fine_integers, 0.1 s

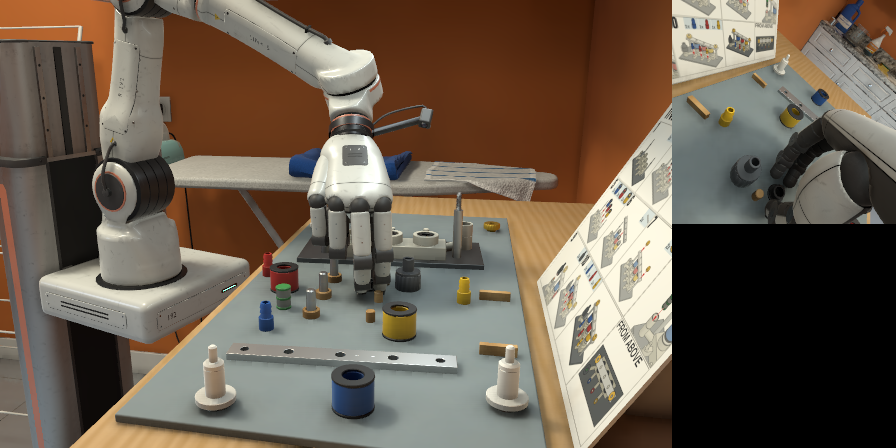R 591 -70 30, 0 1 -100, 49 -87 0, 26, tips 20 43 177, 34 90 178, 9 90 178, -14 58 93, -30 55 85. Base. Camera 957 -792 320, -48 84 -26, 87 50 -1
59099,-6966,3003,-30308,-8016,-105,2600,2048,4270,17651,3411,9011,17808,931,8989,17770,-1433,5753,9331,-3017,5541,8458,0,0,0

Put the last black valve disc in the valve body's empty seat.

59028,-6976,2746,-30327,-8008,-57,1637,2146,4764,17646,3405,8519,17798,931,8516,17770,-1440,5760,9354,-2966,5545,8453,7,-1,0
